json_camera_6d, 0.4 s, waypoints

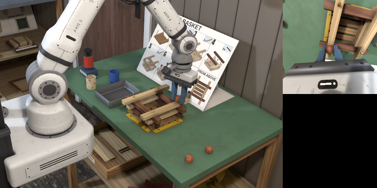R 135 16 1381, -4 85 52, -79 -34 50, 25. Base. Camera 828, 3 -85 -53
{"arm": {"position": [0.135, 0.016, 1.381], "rotation": [-0.609, 0.396, -0.687, -0.793, -0.345, 0.503], "gripper": 0.025}, "base": [0.000, 0.000, 0.000]}

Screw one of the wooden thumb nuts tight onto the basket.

{"arm": {"position": [0.135, 0.016, 1.381], "rotation": [-0.832, 0.266, -0.487, -0.554, -0.449, 0.701], "gripper": 0.040}, "base": [0.000, 0.000, 0.000]}
